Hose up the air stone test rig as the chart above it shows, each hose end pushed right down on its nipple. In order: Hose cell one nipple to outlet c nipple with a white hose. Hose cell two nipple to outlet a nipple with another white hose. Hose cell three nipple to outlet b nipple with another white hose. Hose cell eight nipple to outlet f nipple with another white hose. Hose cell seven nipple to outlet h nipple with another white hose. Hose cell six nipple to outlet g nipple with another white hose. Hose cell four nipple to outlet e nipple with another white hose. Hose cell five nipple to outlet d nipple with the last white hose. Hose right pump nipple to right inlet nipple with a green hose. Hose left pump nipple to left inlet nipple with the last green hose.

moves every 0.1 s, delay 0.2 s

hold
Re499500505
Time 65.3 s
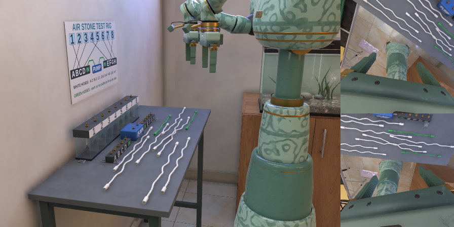C516 R522547603500600501489499599110e592507612 L535545534500600500489500599110e555464470

Re498501514
Re497501519
hold
R501499500
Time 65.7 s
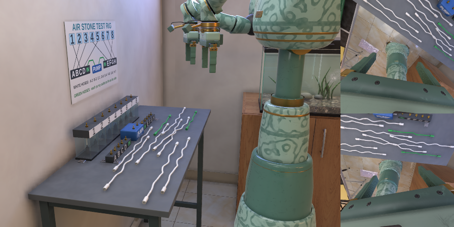C516 R522547603500600501489499599110e592507615 L535545534500600500489500599110e555464470

hold
hold
hold
hold
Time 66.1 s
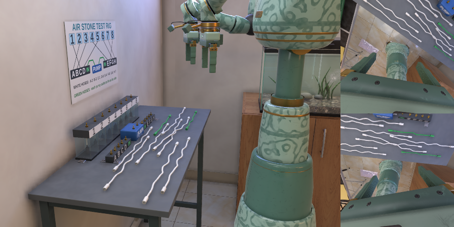C516 R522546603500600501489499599110e591507618 L535545534500600500489500599110e555464470

B502505495
B507515483
B514528467
B520539454
B525548445
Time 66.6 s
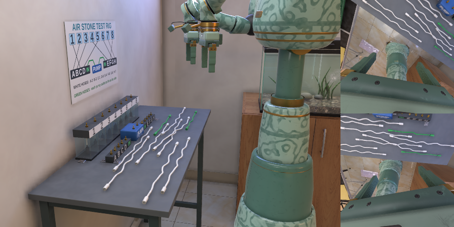C516 R523547603500600500491500600110e591507615 L534545534500600499491501600110e552464469

B527552439
B528553437
L501499502 B526550441
B522543450
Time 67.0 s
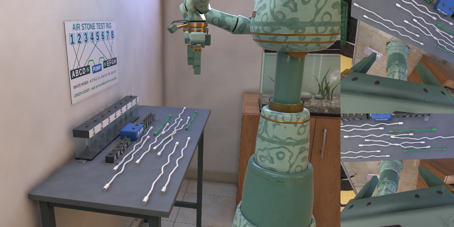C516 R521546596500600501507499600110e592507599 L521545526500600500506500600110e530464460

B517533462
B510520477
hold
hold
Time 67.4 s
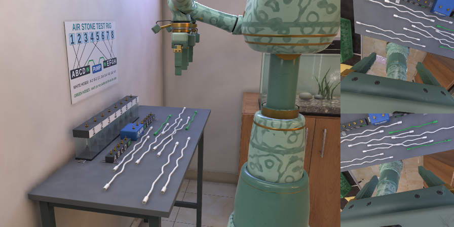C516 R519546590500600501522499598110e590507583 L509545522501600500521500598110e508464455

hold
hold
hold
hold
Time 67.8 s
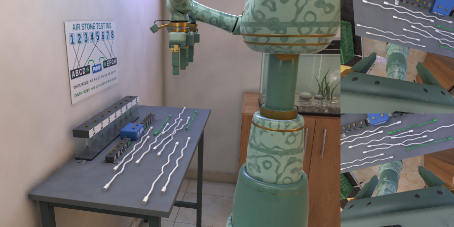C516 R520547591500600501523499597110e589507582 L509545523500600499523501597110e506464455

hold
hold
hold
hold
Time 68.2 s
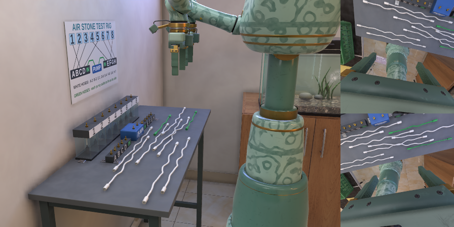C516 R519547590500600501523499597110e589507582 L508545522500600500523500597110e506464455

R497498500501497499500 L496498498499503499500
R495495503501494498500 L493495497498506499500
R491491506502490497500 L488492497497510498500
R487489508503486496500 L483489496496514497500
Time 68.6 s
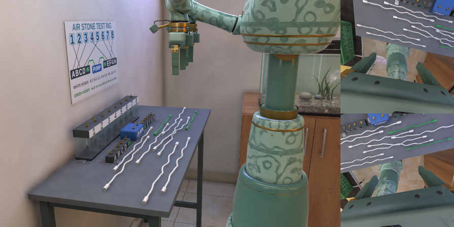C516 R519546591501600502520498598110e588507582 L507545522501600499525501597110e505463455

R485487509503483494500 L479487494495516497500
R484486509503482494500 L478487493494517497500
R484485509504482494500 L478486493494518497500
R484485510504482494500 L478486494494518497500
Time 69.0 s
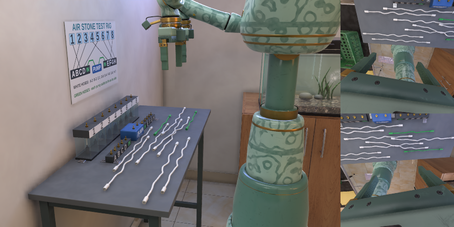C516 R514542594506600505502495600110e580505582 L501541520504600493542505591110e504459456

R484485510504482495500 L478486494494518497500
R484486510503482495497 L478486494494518497497
R484486510504483494500 L478486493494518496500
R483485510504483494488e478487499 L478486493494518496489
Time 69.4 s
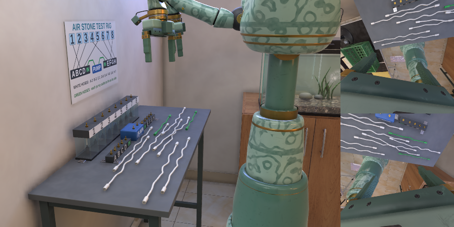C516 R507536598512598513475490596110e569501583 L492535517506598483565509576110e502455460

R483485510504482495500e480487498 L478486493494517497500
R483485510503482495489e482488502 L478486494494517497489
R484485511504482495500e482487507 L477486493494518497500
R484485511504482494488e483487508 L477486494494518497488
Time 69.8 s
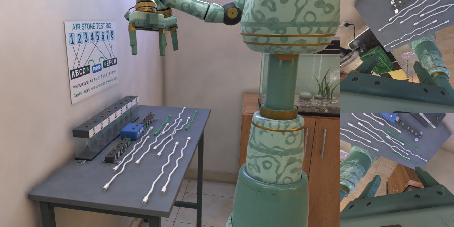C516 R499530602517596522450489586095e560495583 L482529514506596474583510555096e501452464

R483485511504482494500e484486507 L477486494494518498500
R483486510503482495488e485486506 L478486493494518497489
R483485510503482495500e486486509 L477485493494518497500
R483485510504482495488 L477486493494518497489
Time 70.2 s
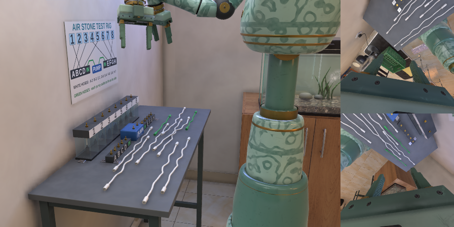C516 R492524607518593532428491569072e553490586 L472524511502594465595509530073e501449469

R483485510504482495500 L477486494494518498500
R482485510503482495494 L477486494494518498494
R483486510503483495500 L478486495494517497500
R485487508503484495500 L480487495495515497500
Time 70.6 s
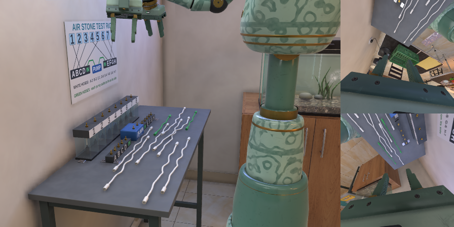C516 R483517611515589542410495544042e545481592 L461517508496590456600505500045e501447474

R488489507502488496500 L484490496496512498500
R492492504501492498500 L490494497497508499500
R497496502 L495497498498504500500
hold
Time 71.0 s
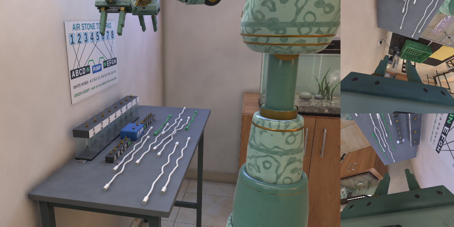C516 R477512615513587548403500525042e541475596 L453512506490587452598500480045e501446477

hold
hold
hold
hold
hold
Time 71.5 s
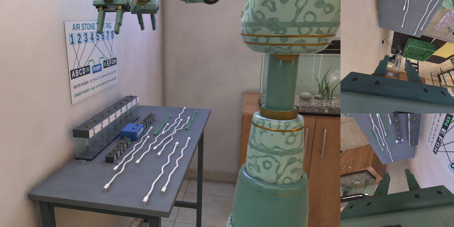C516 R477511615512587548403500523042e542475596 L452512506489586451597500478045e501446477

R501500499
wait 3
L501500500
R500502500 L501502500
R500506500e500507498 L501506500e500509498
R501509500e500513496 L500510500e500514498
R501513499e501517495 L500513499e500517498
